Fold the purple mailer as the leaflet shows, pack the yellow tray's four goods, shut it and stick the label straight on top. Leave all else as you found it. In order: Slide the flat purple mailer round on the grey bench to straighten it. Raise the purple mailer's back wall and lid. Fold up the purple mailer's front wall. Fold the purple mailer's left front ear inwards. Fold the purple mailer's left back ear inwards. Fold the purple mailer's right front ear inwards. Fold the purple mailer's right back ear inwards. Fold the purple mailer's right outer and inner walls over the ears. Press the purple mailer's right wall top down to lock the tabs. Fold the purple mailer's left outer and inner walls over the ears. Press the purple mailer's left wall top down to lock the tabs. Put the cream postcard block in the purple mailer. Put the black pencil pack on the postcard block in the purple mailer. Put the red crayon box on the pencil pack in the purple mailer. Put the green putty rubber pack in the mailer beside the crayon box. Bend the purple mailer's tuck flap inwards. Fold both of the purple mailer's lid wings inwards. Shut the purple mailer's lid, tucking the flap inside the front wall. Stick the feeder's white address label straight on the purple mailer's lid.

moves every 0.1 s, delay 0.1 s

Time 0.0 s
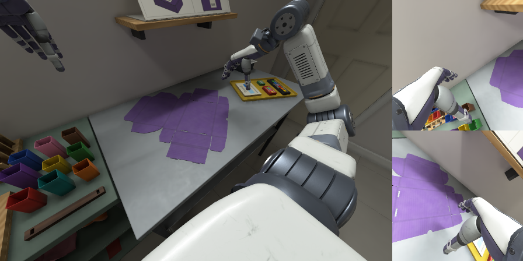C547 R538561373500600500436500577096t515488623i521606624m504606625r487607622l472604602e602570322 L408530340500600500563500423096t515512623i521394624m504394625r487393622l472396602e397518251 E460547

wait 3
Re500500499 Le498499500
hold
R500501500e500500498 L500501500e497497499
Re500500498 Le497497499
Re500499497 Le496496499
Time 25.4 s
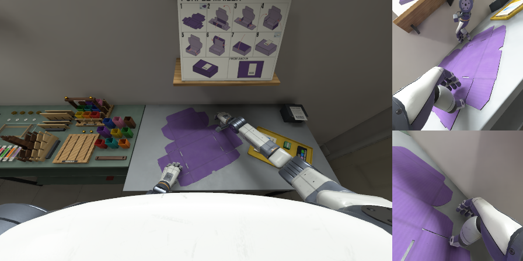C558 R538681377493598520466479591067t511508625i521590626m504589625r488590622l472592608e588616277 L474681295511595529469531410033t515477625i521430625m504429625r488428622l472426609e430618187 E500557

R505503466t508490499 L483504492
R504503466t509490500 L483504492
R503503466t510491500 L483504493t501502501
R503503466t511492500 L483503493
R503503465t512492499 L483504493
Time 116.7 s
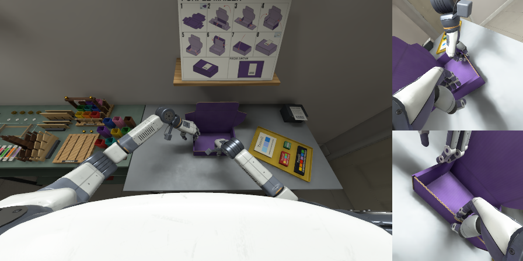C558 R531680324503599483483517597000t518537625i523550625m505548622r488545621l472549609e587628245 L490663340500600500400500499034t515478624i521429625m504429625r487429621l472427610e412614283 E500557

hold
L500509501
L499517501
L500520500
L499520500500501501500m500500501
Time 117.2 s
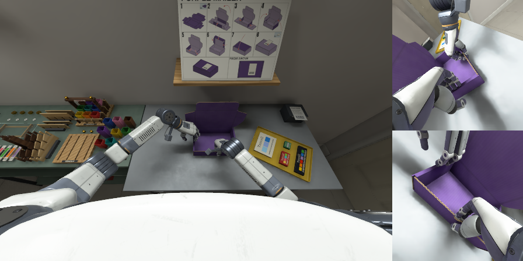C558 R531680324503599483483517597000t518537625i523550625m505548622r488545621l472549609e587628245 L490666340501600500400501500033t515478624i521430625m504429625r487429621l472427610e413615282 E500557

L497520500
L496518500i499496502
Ri496482491m500496498r501497498 L495510500i499495503m500496502
L495502500i499494503m500495503e495497502
L496495500i499494503
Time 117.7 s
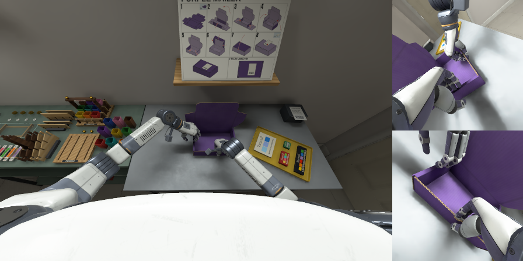C557 R531680325503599484483516597000t518537625i523550625m505548622r488545621l472549609e587628246 L491667341503600501400503501031t515478624i521432624m504431624r487429621l472427610e413615283 E500557

L499490500i500495501m501498501
L501490501i500499500
Li501502499m500501499
Li500503499m500502499
Li500502499
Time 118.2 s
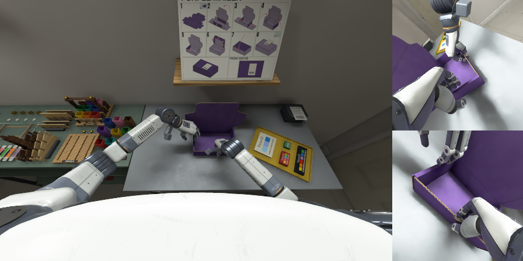C558 R531680324503599483483517597000t518537625i522550625m505548622r489545620l472549609e587628245 L490663340500600500400500500036t515478624i521427626m505428626r487429621l472427610e412614283 E500557

hold
Rt499517494i498491496m500498499r500499500 L493497500
R501503499t500499500i500499500m500499500r500499500 L482490500
Rt500498500i500502500m500502500r500502500l500502500 L472485499499497500500
R501502499t500496500i501504500m500505500r500505500l500504500 L468483496499492500500
R501500499500500500500t499492499i501513499m500513501r500516500l500513500 L471486493499487501500
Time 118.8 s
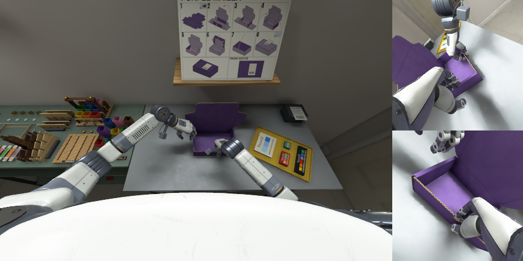C558 R531680324503599483483517597000t518534625i523551625m505548622r488545620l473550609e587628244 L484660339500600500400500499034t515478624i521429625m504429625r487429621l472427610e406612281 E500557

R500498499t498485499i500522499m500518502r500526502l499519501 L479493490499483502500
R500497500t498490499i499517500m500516503r500519501l500518500 L487498489499481502500
R500496500t498495500i498508501m499510502r499511500 L490500489498481502500
R500488500t499500500m499505501r499503500l500505499 L491500490498481502500
R499476500 L491501489499481502500
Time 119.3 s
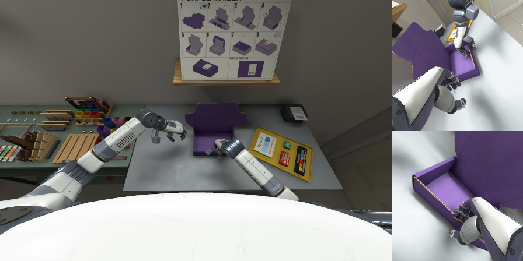C558 R531679324503599483483517597033t516522624i522572625m504568625r488570621l472571610e587628244 L473656335498600497405497470034t515478624i521429625m504429625r487429621l472427610e395611272 E500557

R500466500l500501500 L491501489499480502500
R503462499501500500500e509495508 L490501489499480502500
R515466499503496501500 L491501489498480502500
R532475500506490502500 L491500489498480502500
R545484501507485503500 L491500489499481502500
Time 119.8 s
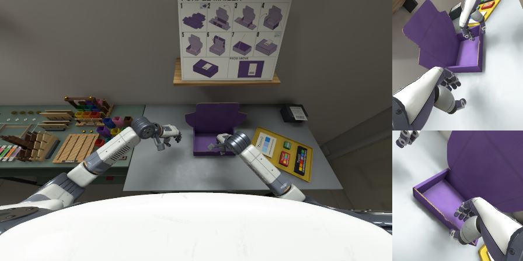C558 R534663324503599485481515597033t515522624i521571626m504571625r487571622l472573609e593625246 L468656329496600494422493438034t515478624i521429625m504429625r487429621l472427610e392613262 E500557

R550487501508483503500 L491500489499481503500
R548489504508483503500 L491500489498481503500
R545492508506482502500 L491501489498480502500
R542495513504482502500 L490502490499480502500
R539497516502482502500 L491501490499482502500
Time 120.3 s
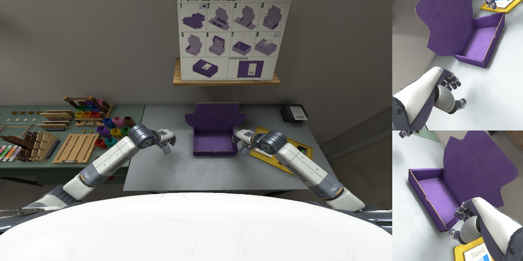C558 R554657325501600498456502590033t515522624i521571626m504571625r487571622l472573609e618605240 L463656324495599490445488417034t515478624i521429625m504429625r487429621l472427610e391616253 E500557

R537499517501482501500 L494500493499487502500
R537499518501481501500 L497500496499493501500
R537499518501481501500
R537499518501481501500
R533499516500482501500
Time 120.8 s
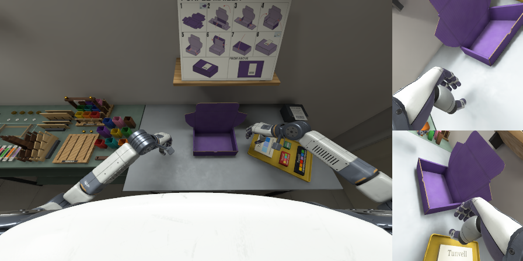C558 R577656335498600502427498568033t515522624i521571626m504571625r487571622l472573609e629590246 L460656320495599487466486407034t515478624i521429625m504429625r487429621l472427610e393618248 E500557

R527499514500484501500
R519499510501489501500
R509500504501495500500
hold
hold
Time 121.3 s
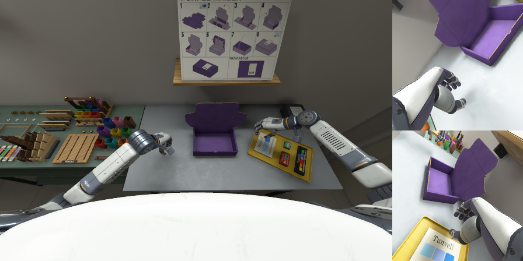C558 R589655341496600502413496550033t515522624i521571626m504571625r487571622l472573609e627591252 L460656320495599487466486407034t515478624i521429625m504429625r487429621l472427610e393618248 E500557

hold
hold
Re493512498
Re486523495
R499500500e482528495
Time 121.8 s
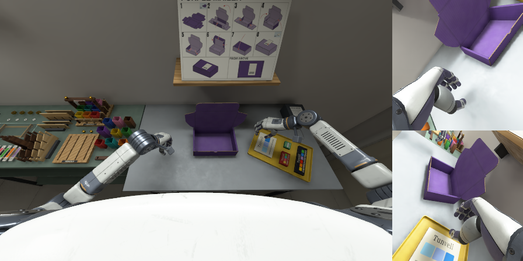C558 R589655341497600502413496549033t515522624i521571626m504571625r487571622l472573609e626593252 L460656320495599487466486407034t515478624i521429625m504429625r487429621l472427610e393618248 E500557

Re480528496
Re478528498
Re475528499
Re473527501
Re471526503
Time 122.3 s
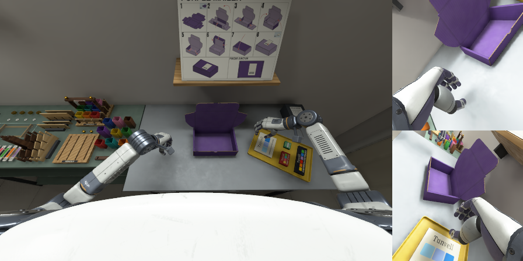C558 R589655341496600502413496550033t515522624i521571626m504571625r487571622l472573609e615608250 L460656320495599487466486407034t515478624i521429625m504429625r487429621l472427610e393618248 E500557

R500500500e478519503
R500500500e490508502
Re498501501
hold
hold
